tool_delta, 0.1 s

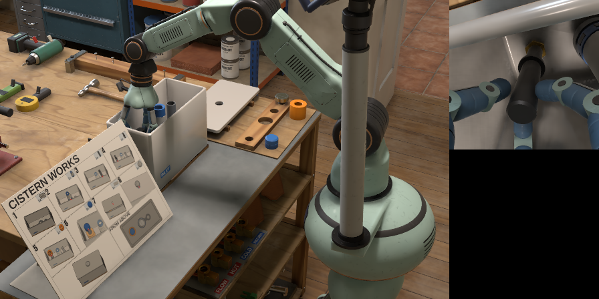R -242 996 1604, -7 99 -13, 95 11 29, 26, tips 0 -22 146, 17 10 145, -19 10 146. Base. Camera 1162, 0 55 84, 100 1 0

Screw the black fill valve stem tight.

R500500500500500445499t500500500i500499500m500500500 B500500500
